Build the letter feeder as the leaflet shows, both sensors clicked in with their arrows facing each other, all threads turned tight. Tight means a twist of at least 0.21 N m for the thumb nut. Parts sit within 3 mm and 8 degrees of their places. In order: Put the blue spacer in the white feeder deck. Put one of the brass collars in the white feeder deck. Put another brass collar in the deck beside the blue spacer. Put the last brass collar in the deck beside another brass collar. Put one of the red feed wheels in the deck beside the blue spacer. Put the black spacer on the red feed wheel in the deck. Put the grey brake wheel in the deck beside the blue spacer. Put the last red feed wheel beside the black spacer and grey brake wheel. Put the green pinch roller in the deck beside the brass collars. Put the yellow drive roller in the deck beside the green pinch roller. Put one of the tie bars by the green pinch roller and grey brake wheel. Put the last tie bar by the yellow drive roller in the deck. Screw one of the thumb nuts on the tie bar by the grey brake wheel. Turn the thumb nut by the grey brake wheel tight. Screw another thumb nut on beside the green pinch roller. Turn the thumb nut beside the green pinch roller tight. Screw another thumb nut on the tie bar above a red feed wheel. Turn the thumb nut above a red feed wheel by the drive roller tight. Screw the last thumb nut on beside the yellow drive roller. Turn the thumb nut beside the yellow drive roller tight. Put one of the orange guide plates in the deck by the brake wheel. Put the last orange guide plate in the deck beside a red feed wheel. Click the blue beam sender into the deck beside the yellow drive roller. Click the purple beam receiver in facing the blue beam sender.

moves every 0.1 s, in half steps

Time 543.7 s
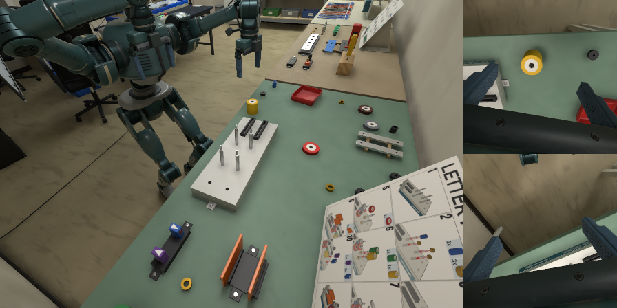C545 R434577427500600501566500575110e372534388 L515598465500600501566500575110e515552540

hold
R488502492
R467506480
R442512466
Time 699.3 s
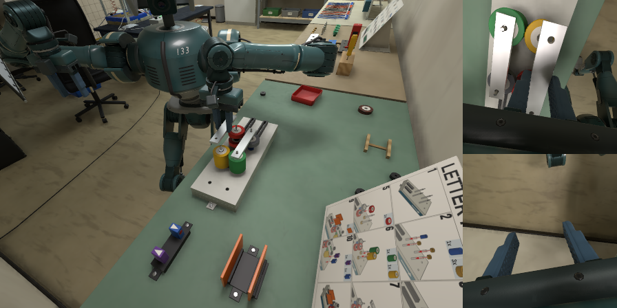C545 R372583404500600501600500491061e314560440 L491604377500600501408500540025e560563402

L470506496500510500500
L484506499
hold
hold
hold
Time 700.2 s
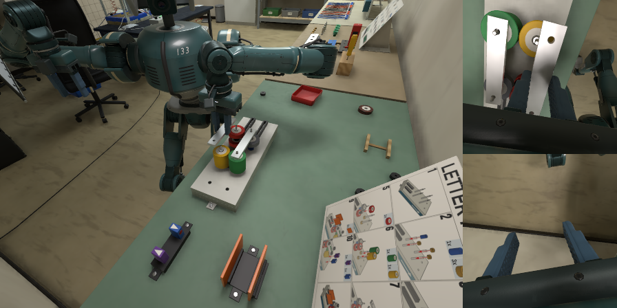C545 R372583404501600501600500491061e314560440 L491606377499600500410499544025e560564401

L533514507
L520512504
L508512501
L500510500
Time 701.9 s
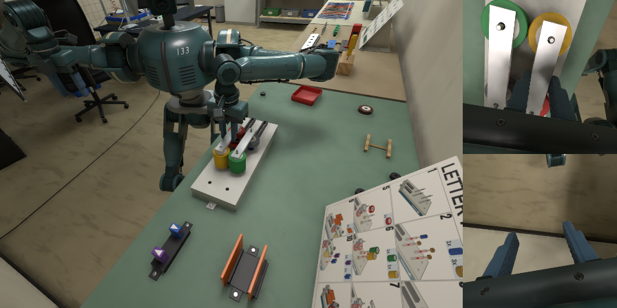C545 R372583404501600501600500491061e314560440 L494614378499600500410499544025e564568406

L498506499
L498504499
L500502500
hold
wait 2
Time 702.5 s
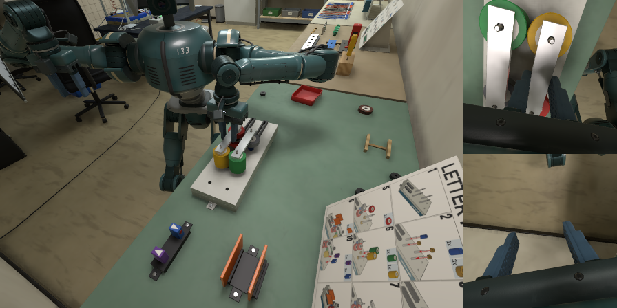C545 R372583404501600501600500491061e314560440 L494614378499600500410499544025e564569405

L500502500499500502510
hold
hold
hold
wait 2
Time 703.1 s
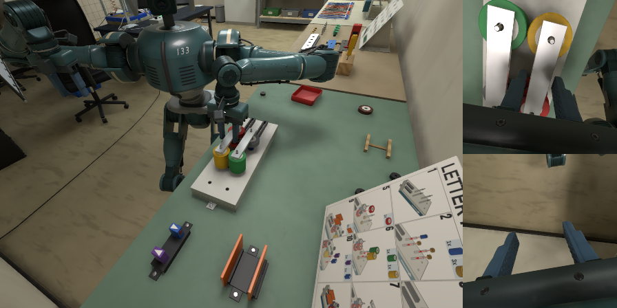C545 R372583404501600501600500491061e314560440 L494615378498600500410498544035e565569406

L500476500499500497509
L506452502499496497500
L525442515499478497500
L547452529501458498500
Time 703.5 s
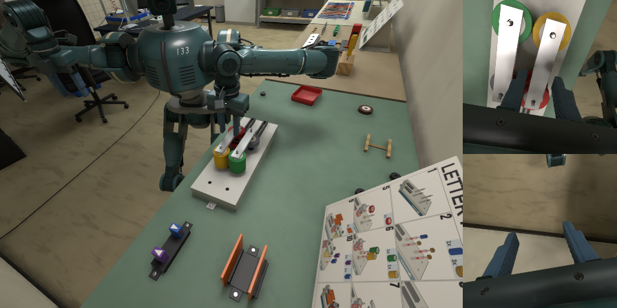C545 R372583404501600501600499491061e314560440 L496607379500600499408500538035e565566407

L571468541500444500500
L584486545500436500500
L588500545500434500500
L592504539503432499500
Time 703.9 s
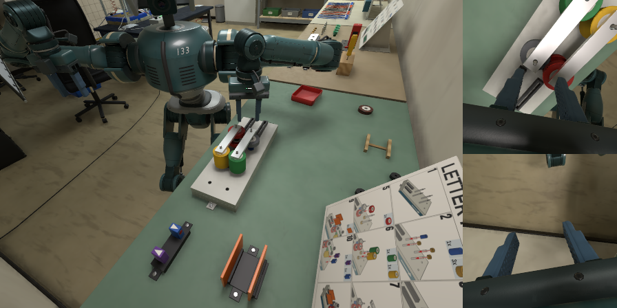C545 R372583404501600501600499491061e314560440 L512603388500600499400500495044e574570425

L595510524503432499500
L598514503500432500500
L596520484500432500500
L592522470501432498500
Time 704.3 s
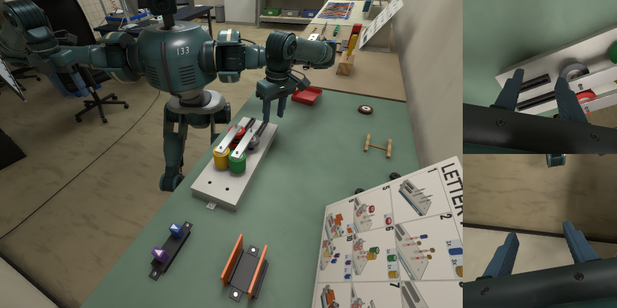C545 R372583404501600501600499491061e314560440 L533605390500600500415500447044e579576444

L585526455501434498500
L581528447500434500500
L577528440500432500500
L573528434501432498500
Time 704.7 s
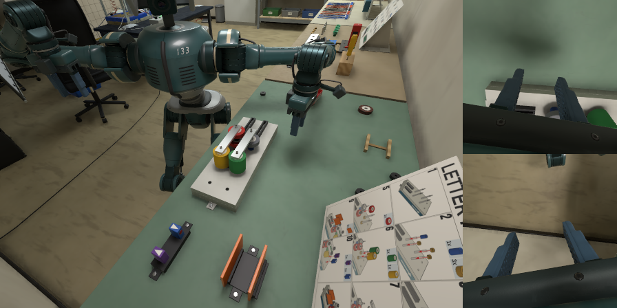C545 R372583404501600501600499491061e314560440 L548610382500600500445500417044e579576446

L570530431501434498500
L568530430498434499500
L569530428498432499500
L568530430498432499500
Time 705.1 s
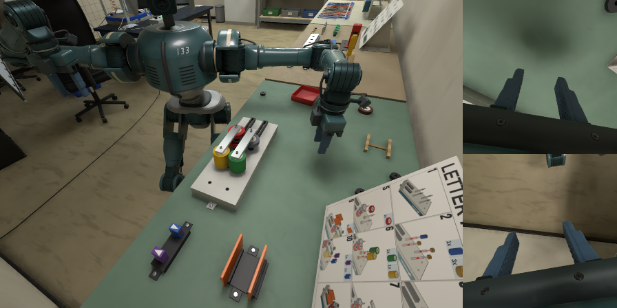C545 R372583404501600500600500491061e314560440 L565617366500600501497501400044e578575438

L569530428498432499500
Re500500500 L569530428498432499500e484490440
L567530427500434500500
L566526429499434497500
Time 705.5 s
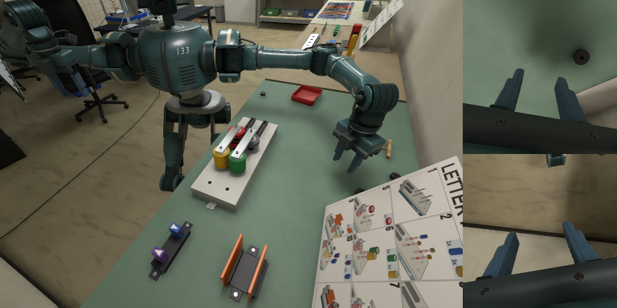C545 R372583404501600500600500491061e314560440 L580623352499600501545501411044e575574426

L556526441499444497500
L544520450499454497500
L531514464498468499500
L519510475498480499500
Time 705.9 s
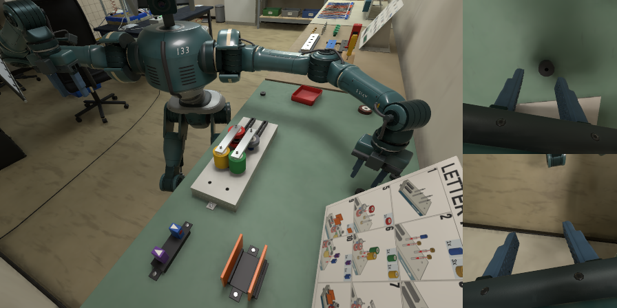C545 R372583404500600500600500491061e314560440 L589627343500600501571501430044e570574414

L509504486499490497500
hold
L499500497
hold
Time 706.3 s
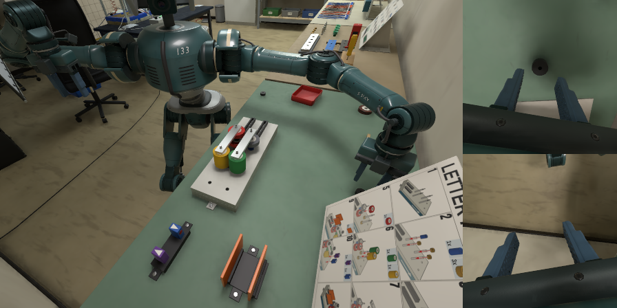C545 R372583404501600501600500491061e314560440 L591628340501600501576500435044e569574412

hold
hold
L500522500
L500544500499502502500
L502554501
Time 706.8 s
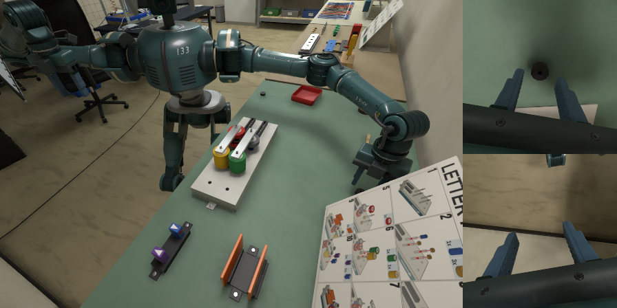C545 R372583404501600501600500491061e314560440 L591633341500600501575500434044e569575412

L501550498
L499534497
L500518500
L499506502
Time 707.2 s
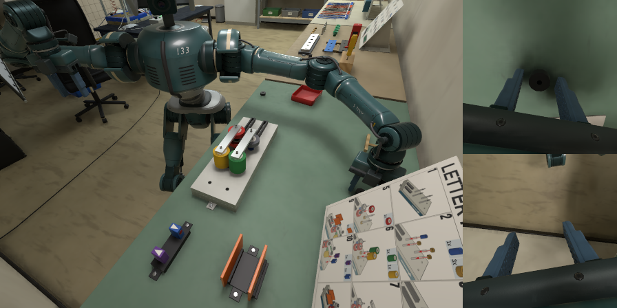C545 R372583404501600501600500491061e314560440 L591640340500600500575500434044e568577411

L500504500
hold
L500500500
hold
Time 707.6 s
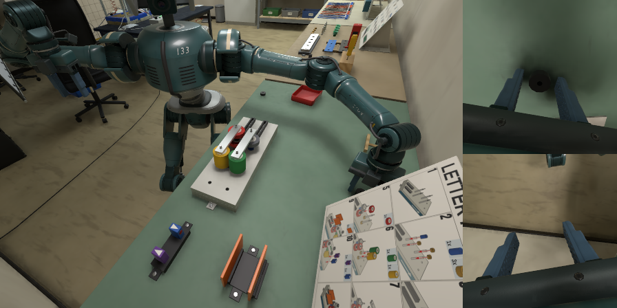C545 R372583404501600501600500491061e314560440 L591641340500600500575500434044e568578411

hold
hold
L501500503503500499500
hold
hold
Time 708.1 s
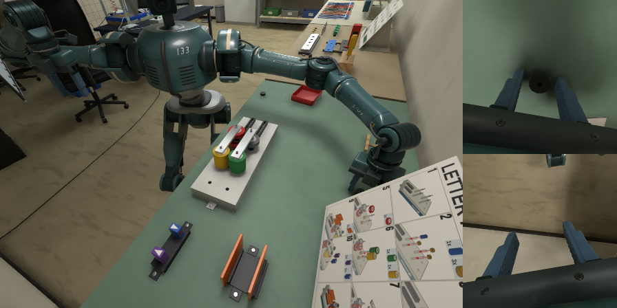C545 R372583404501600501600500491061e314560440 L591641341500600501575501434044e568577411

hold
L500500500500500500460
L500500500500500500460
L500500500500500500460
L500500500500500500466
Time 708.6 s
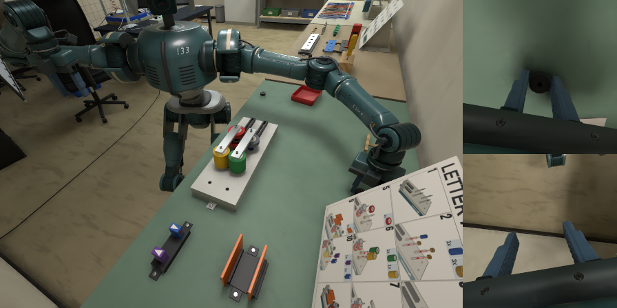C545 R372583404501600501600500491061e314560440 L591641341500600501575501434028e568577411

hold
hold
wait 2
L500474500
L499446502498504499500
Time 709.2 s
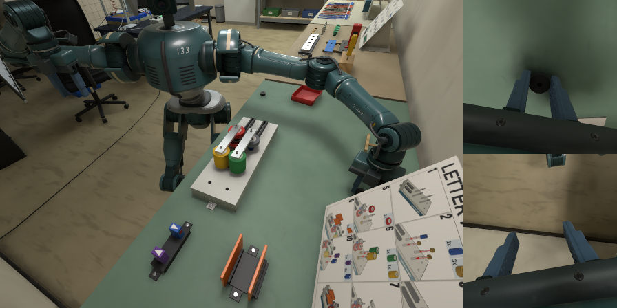C545 R372583404500600501600500491061e314560440 L591639341500600502575501434027e568577411

L498416506498514499500
L494400513500522500500
L488396523502524501500
L482398536500526500500
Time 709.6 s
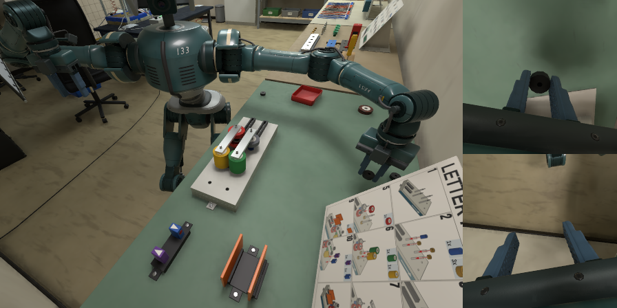C545 R372583404500600501600500491061e314560440 L590619343501600501566500425027e570572415

L473410554500526500500
L466426569502526501500
L459448583502526501500
L452468593502526501500
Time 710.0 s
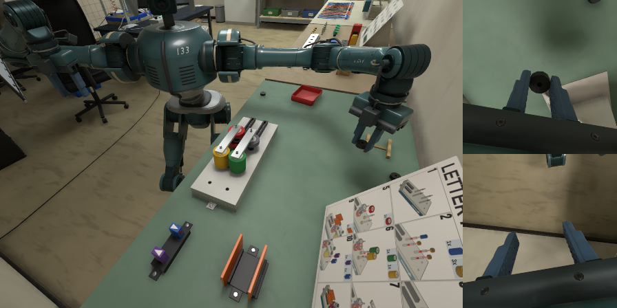C545 R372583404501600501600500491061e314560440 L583603357501600500550500413027e575571428

L446486598501526503500
L441496594501526503500
L430502588502526501500
Re500500500 L419504578502526501500e504524552
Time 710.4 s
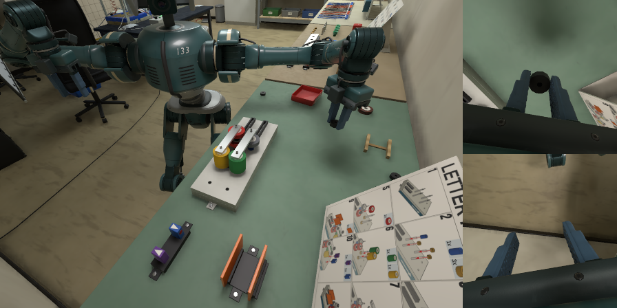C545 R372583404501600501600500491061e314560440 L573601374501600500535499406027e579576445

L407506564503526503500
L399506548501526503500
L392506533501526503500
L387506521501526503500
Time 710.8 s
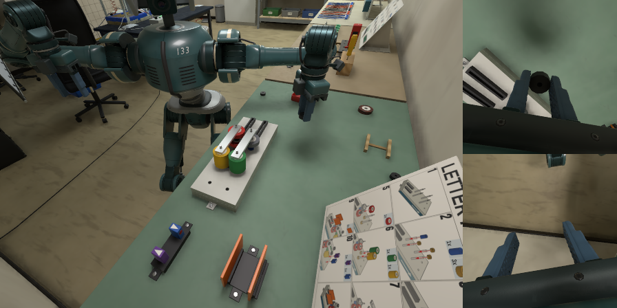C545 R372583404500600501600500491061e314560440 L550602387501600500515499401027e579578449

L386508508503526503500
L384508499504526501500
L384508493501526503500
L386506489501526503500
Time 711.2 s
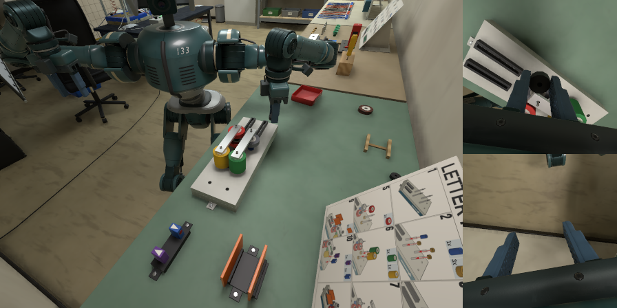C545 R372583404500600501600500491061e314560440 L527603387501600500496500400027e578573436

L402506490501522503500
L421506490501518503500e479472436
L445504494501512503500
L463502496499508502500
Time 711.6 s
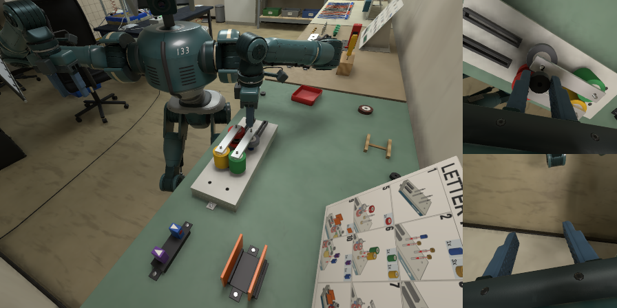C545 R372583404500600501600500491061e314560440 L511604386501600501483501402027e573567422

L482502498
L494502500
hold
hold
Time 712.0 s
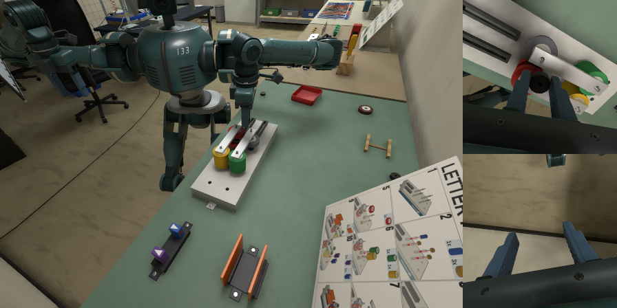C545 R372583404501600501600500491061e314560440 L508604385500600500481500402027e572567420

L518510498501500498500
L531518496
L525520496
L509514499
